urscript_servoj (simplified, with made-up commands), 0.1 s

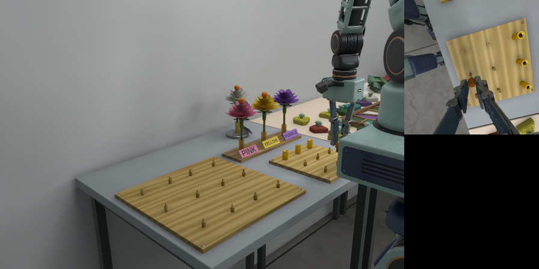R joints 36 24 0 137 0 19 -126, 291 -193 82, 0 0 -100, 100 0 0, 17. Torso joints 384. Base. Camera -254 817 475, 71 -62 -32, -67 -75 -4
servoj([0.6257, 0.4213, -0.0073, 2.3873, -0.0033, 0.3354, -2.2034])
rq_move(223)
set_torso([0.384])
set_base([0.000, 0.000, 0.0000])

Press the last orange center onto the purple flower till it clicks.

servoj([0.5911, 0.3851, -0.0176, 2.2771, 0.0053, 0.4838, -2.1868])
rq_move(239)
